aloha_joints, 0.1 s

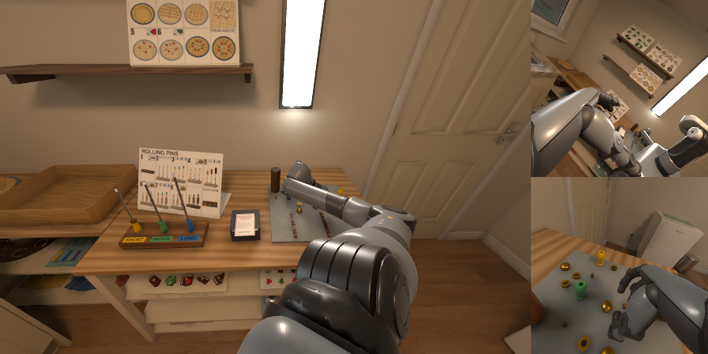R joints -30 61 20 86 33 -92 146, 208 -785 82, 17 -28 -94, -93 -37 -6, 20, tips 17 21 108, 26 71 109, 6 44 75, -13 40 66. L joints 16 60 68 114 -39 102 -105, 169 294 632, -27 -93 -24, -96 28 -1, 96, tips 17 13 122, 29 -106 123, 6 -107 125, -18 -107 121. Torso joints 668. Base. Head -62 34. Camera 92 -78 662, 39 -73 -56, -88 -47 0
[0.284, 1.039, 1.185, 1.991, -0.672, 1.782, -1.829, 1.00, 0.017, 0.013, 0.122, 0.029, -0.106, 0.123, 0.006, -0.107, 0.125, -0.018, -0.107, 0.121, -0.531, 1.073, 0.343, 1.500, 0.576, -1.612, 2.555, 0.20, 0.017, 0.021, 0.108, 0.026, 0.071, 0.109, 0.006, 0.044, 0.075, -0.013, 0.040, 0.066, 0.668, 0.000, 0.000, 0.000, -1.082, 0.593]

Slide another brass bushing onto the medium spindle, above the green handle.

[0.284, 1.039, 1.184, 1.992, -0.672, 1.782, -1.829, 1.00, 0.017, 0.013, 0.122, 0.029, -0.106, 0.123, 0.006, -0.107, 0.125, -0.018, -0.107, 0.121, -0.514, 1.068, 0.349, 1.350, 0.577, -1.558, 2.533, 0.21, 0.017, 0.022, 0.108, 0.026, 0.071, 0.109, 0.006, 0.044, 0.074, -0.013, 0.041, 0.066, 0.668, 0.000, 0.000, 0.000, -1.080, 0.594]
